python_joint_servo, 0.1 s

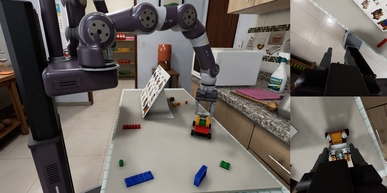R joints 7 74 -2 73 0 34 -46, 555 -246 912, 1 0 -100, 63 -77 1, 63. L joints 40 -2 27 123 0 32 -42, 266 361 1139, 0 0 -100, -2 -100 0, 40. Torso joints 861. Base. Camera -66 -721 1262, 47 81 -34, 87 -49 1
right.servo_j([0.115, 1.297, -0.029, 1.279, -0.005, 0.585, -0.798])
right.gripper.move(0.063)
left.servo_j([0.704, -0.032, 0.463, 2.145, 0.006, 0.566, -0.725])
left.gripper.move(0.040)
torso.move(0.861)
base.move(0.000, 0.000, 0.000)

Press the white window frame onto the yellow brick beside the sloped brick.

right.servo_j([0.113, 1.305, -0.028, 1.271, -0.005, 0.582, -0.795])
right.gripper.move(0.054)
